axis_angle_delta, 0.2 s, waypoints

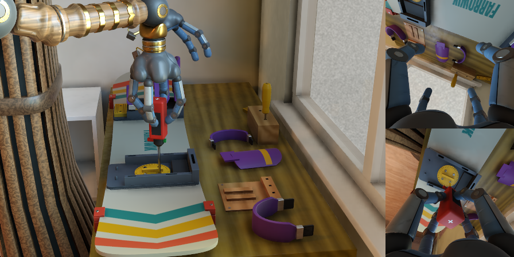R 270 -207 223, 1 -2 -100, 94 -35 1, 35, tips 0 -25 178, 27 0 178, 0 29 178, -27 1 178. L 363 78 288, 41 -23 -88, -77 43 -47, 165, tips 0 94 180, 90 0 179, 0 -91 179, -92 0 180. Base. Camera 233 -1560 743, 9 92 -38, 99 -10 -1

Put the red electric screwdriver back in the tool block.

right position: 0.0 0.0 1.7; rotation: 0.05 -0.11 -0.99 1.9; gripper: 2.0; thumb: 0.0 3.1 -2.0; index: -4.3 0.0 -3.1; middle: -0.1 -4.5 -3.1; ring: 4.2 -0.1 -3.1
left position: 0.0 0.0 0.0; rotation: 0.41 -0.91 0.04 0.1; gripper: 16.6; thumb: 0.0 -0.1 0.0; index: 0.2 0.0 0.0; middle: 0.0 -0.2 0.0; ring: -0.1 0.0 0.0
base: 0.0 0.0 0.0
